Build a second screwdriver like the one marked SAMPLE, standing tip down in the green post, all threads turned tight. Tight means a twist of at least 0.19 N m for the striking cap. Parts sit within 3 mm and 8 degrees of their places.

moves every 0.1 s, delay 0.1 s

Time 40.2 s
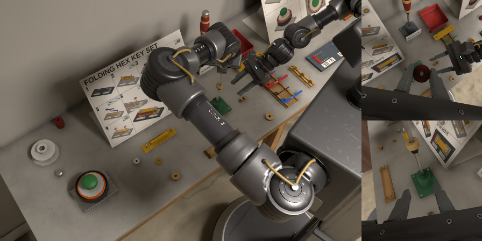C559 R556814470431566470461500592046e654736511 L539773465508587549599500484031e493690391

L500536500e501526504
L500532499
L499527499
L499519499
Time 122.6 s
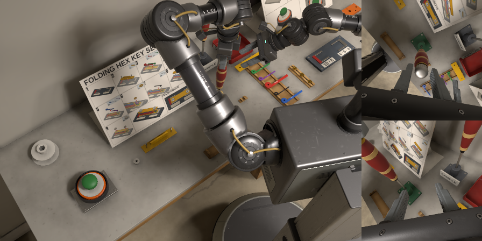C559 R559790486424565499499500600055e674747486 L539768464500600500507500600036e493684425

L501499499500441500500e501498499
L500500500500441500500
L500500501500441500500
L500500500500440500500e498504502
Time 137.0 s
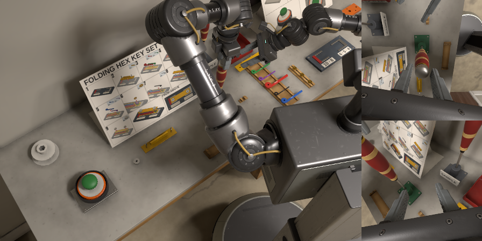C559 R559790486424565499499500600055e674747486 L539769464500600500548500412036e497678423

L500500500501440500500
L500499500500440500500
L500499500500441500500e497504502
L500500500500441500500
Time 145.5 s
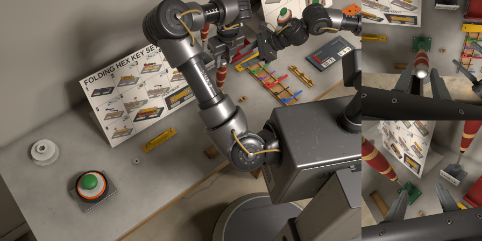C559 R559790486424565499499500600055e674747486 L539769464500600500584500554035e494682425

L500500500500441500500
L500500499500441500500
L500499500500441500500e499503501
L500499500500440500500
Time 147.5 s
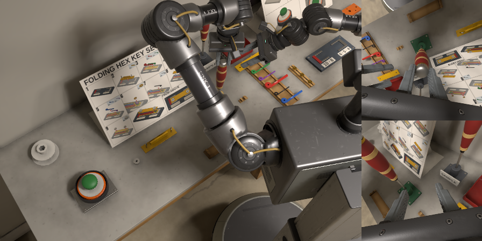C559 R559790486424565499499500600055e674747486 L539769464500600500400500499026e493684426

hold
L500500499500512500500
L500500499500534500500e501496498
L500501500500552500500
L500501500500558500500
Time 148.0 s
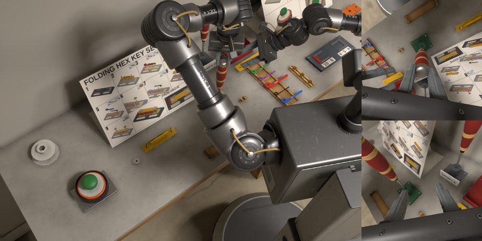C559 R559790486424565499499500600055e674747486 L539769464500600500402500519026e493684425

L500502500500559500500e503496498
L500502500500560500500
L500502500500560500500
L500503500500559500500e503496499
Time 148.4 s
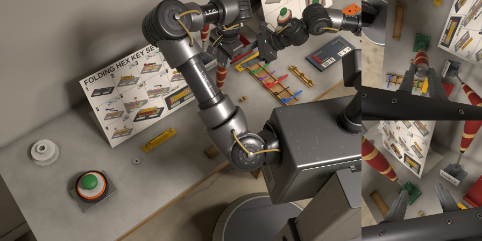C559 R559790486424565499499500600055e674747486 L539769464500600500447500585026e494682425

L499503500500559500500
L500503500500559501500
L499503500500560501500e504496499
L499503500500560500500
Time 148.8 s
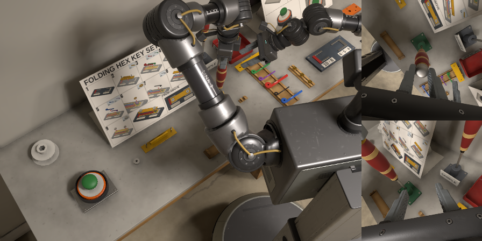C559 R559790486424565499499500600055e674747486 L540769464500600500526500597026e495680424

L500503500500560500500
L500502501500559500500e504496499
L500502501500560501500
L500502501500561500500
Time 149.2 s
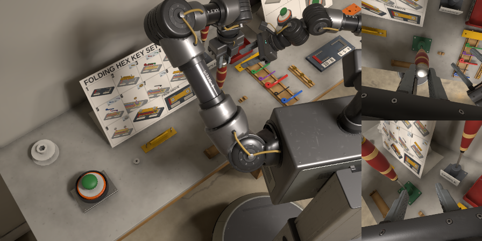C559 R559790486424565499499500600055e674747486 L539769464500600500588500547026e496679423

L500502500500561500500e503496499
L500501500500561500500
L500501500500560500500
L500500500500562500500
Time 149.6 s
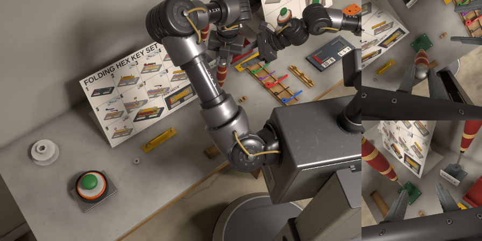C559 R559790486424565499499500600055e674747486 L539770464500600500595500468026e497677422

L500500500500549500500
L500500500500527500500
L501500500500509500500
hold
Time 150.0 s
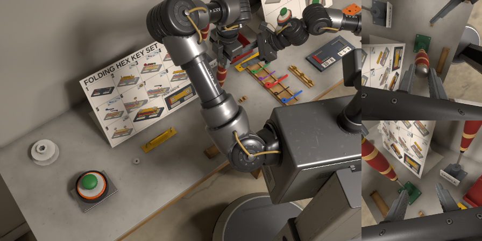C559 R559790486424565499499500600055e674747486 L539770464500600500557500418026e498676422

hold
L500500501500484500500
L500500501500470500500
L500500501500474500500
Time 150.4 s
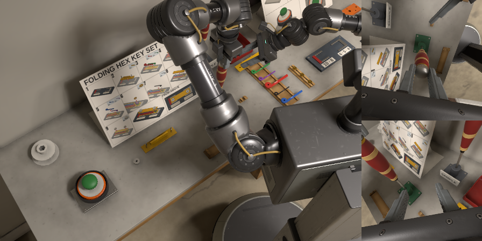C559 R559790486424565499499500600055e674747486 L539770464500600500561500421026e498676422

hold
hold
hold
hold
hold
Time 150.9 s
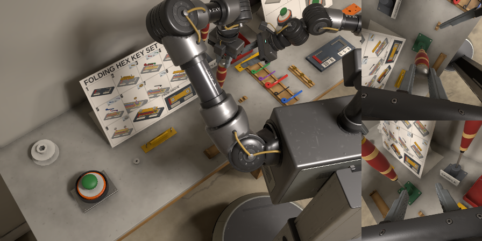C559 R559790486424565499499500600055e674747486 L539770464500600500578500437026e497677423

L501500500
hold
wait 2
L500500500501500500523
hold
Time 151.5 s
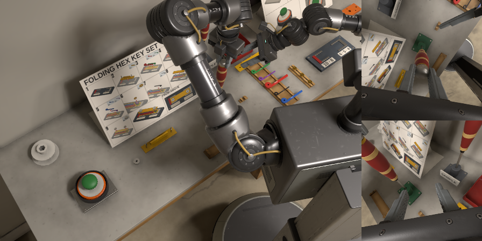C559 R559790486424565499499500600055e674747486 L540770464500600500578500437026e498677423

hold
L500500500500500500500
hold
hold
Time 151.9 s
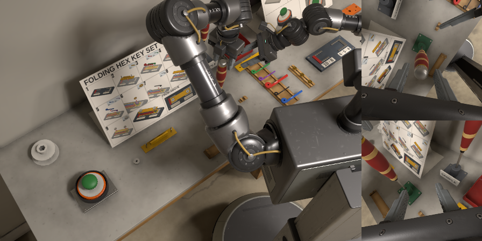C559 R559790486424565499499500600055e674747486 L540770464500600500578500437049e497677423

L500496499
L500488498
L497477494
L493468487
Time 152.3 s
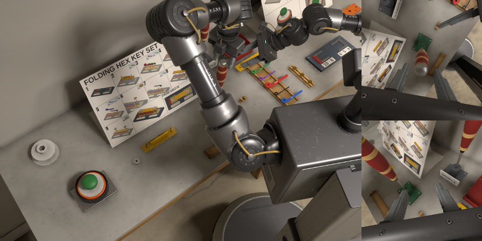C559 R559790486424565499499500600055e674747486 L539767464500600500578500437049e497676422

L488466478
L484468469e486484461
L481474464e483488458
L481480463e481493460
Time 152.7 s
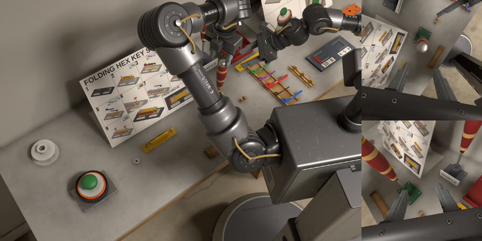C559 R559790486424565499499500600055e674747486 L534754455500600501578501437049e493670410

L483486469e483497467
L487491477
L492496486
L497498494
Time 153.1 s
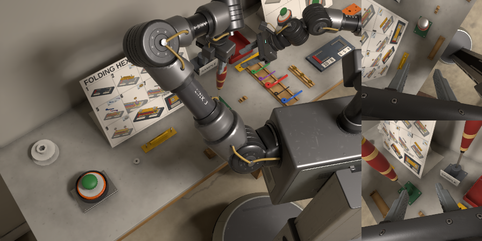C559 R559790486424565499499500600055e674747486 L528749443500600501578500437049e486668396

hold
hold
hold
hold
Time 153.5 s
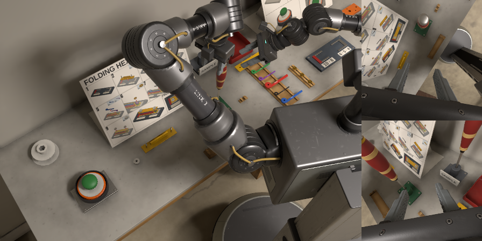C559 R559790486424565499499500600055e674747486 L528748442500600500578500437049e486668395

hold
hold
hold
hold
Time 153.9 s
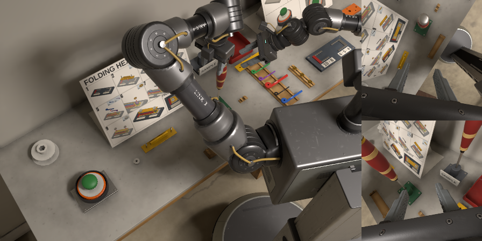C559 R559790486424565499499500600055e674747486 L528748442500600500578500437049e486668395

hold
hold
hold
hold
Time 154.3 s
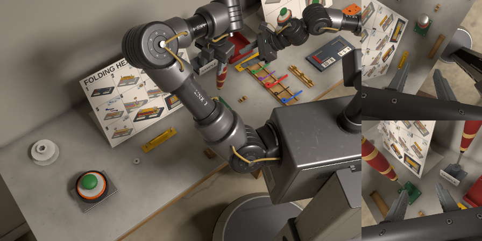C559 R559790486424565499499500600055e674747486 L528748442500600500578500437049e486668395

done
